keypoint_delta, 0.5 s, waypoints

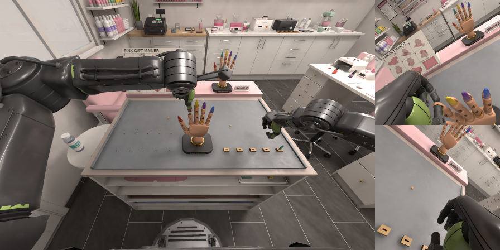R 334 407 350, 2 100 1, 7 -2 100, 8, tips 18 31 106, 18 64 107, 6 44 74, -10 40 66, -22 40 59. L 4 284 385, 8 99 15, 10 15 -98, 0, tips 18 -34 106, 19 -54 108, 6 -44 65, -10 -42 58, -22 -41 53. Base. Head -1 46. Camera 542, 0 72 70, 100 0 0

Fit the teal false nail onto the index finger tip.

R619569492496499499496500490t500500499i500500500m500500500r500500500l500500499 L500502500502501495501499504t500497498i501504498m500500500r500500500l501501500 B500500500 E499500
